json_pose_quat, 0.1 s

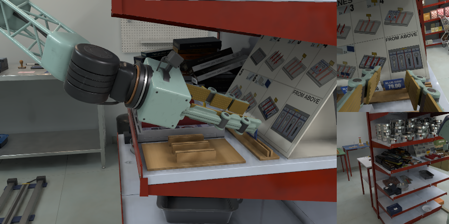R 1027 -716 394, 94 12 -32, 1 -94 -34, 55. Base. Camera 745 -1328 599, 18 94 -29, 98 -18 0
{"arm": {"position": [1.027, -0.716, 0.394], "rotation": [0.143, -0.808, 0.097, -0.563], "gripper": 0.055}, "base": [0.000, 0.000, 0.000]}

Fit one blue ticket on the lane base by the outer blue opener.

{"arm": {"position": [1.031, -0.716, 0.392], "rotation": [0.142, -0.807, 0.097, -0.564]}}
